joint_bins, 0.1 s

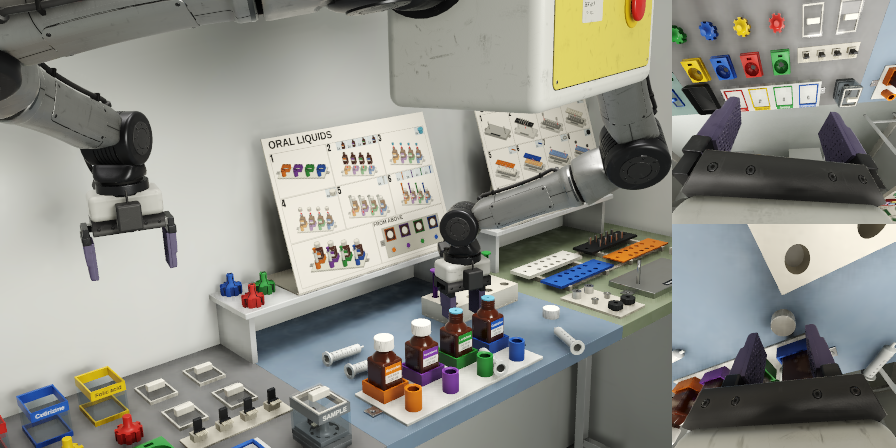R joints -7 38 -23 88 33 -68 46, 311 -377 909, 0 0 -100, -46 -89 0, 49. L joints 80 46 -110 105 74 -66 36, 472 231 1159, 0 0 -100, -47 -88 0, 94. Torso joints 677. Base. Camera -389 795 1486, 63 -73 -28, -77 -64 -5

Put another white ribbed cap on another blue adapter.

130 125 127 120 127 132 125 132 128 128 128 128 128 128 128 255 128 128 128 128
